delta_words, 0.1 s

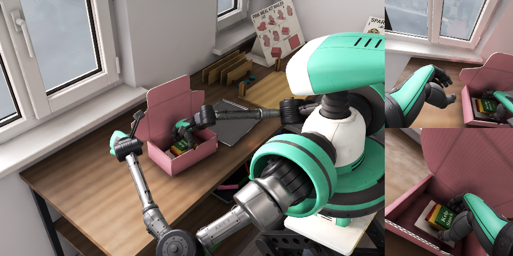R -44 940 1147, -6 100 5, -67 -7 74, 68, tips 15 4 124, 21 86 126, 4 86 125, -13 87 122, -28 88 109. L -196 788 972, 36 67 65, 87 0 -49, 26, tips 15 -27 124, 21 -67 125, 4 -67 125, -13 -68 122, -28 -70 109. Base. Camera 998, 0 60 80, 100 1 0

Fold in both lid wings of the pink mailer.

R right 5 up 34 close 4t500503500i500499500m500498500r500499500l500499500 L right 0 close 1t500500500i500500500l500499500 B500500500
